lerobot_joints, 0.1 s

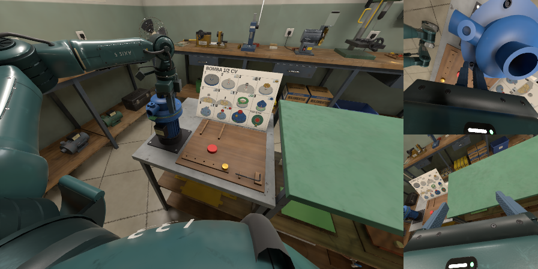R joints 104 120 -36 111 -63 93 10, 214 -502 483, 86 4 -50, -3 -99 -14, 110. L joints 113 51 -109 88 -75 90 139, 501 300 209, 0 -1 -100, 97 24 -1, 12. Torso joints 321. Base. Head 20 42. Camera 107 29 495, 69 26 -68, 35 -94 0
{"right_j1.pos": 104.0, "right_j2.pos": 120.3, "right_j3.pos": -36.3, "right_j4.pos": 111.2, "right_j5.pos": -63.4, "right_j6.pos": 92.9, "right_j7.pos": 10.2, "right_grip.pos": 100, "left_j1.pos": 113.3, "left_j2.pos": 51.0, "left_j3.pos": -109.2, "left_j4.pos": 88.4, "left_j5.pos": -74.9, "left_j6.pos": 89.6, "left_j7.pos": 138.6, "left_grip.pos": 11, "t1.pos": 321.5, "forward.pos": 0.0, "left.pos": 0.0, "turn_left.pos": 0.0, "pan.pos": 20.3, "tilt.pos": 42.5}

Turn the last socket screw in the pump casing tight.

{"right_j1.pos": 104.1, "right_j2.pos": 120.4, "right_j3.pos": -36.4, "right_j4.pos": 111.3, "right_j5.pos": -63.4, "right_j6.pos": 92.8, "right_j7.pos": 10.2, "right_grip.pos": 100, "left_j1.pos": 113.8, "left_j2.pos": 51.3, "left_j3.pos": -109.7, "left_j4.pos": 89.4, "left_j5.pos": -75.0, "left_j6.pos": 89.1, "left_j7.pos": 121.7, "left_grip.pos": 0, "t1.pos": 321.9, "forward.pos": 0.0, "left.pos": 0.2, "turn_left.pos": 0.0, "pan.pos": 20.2, "tilt.pos": 42.4}
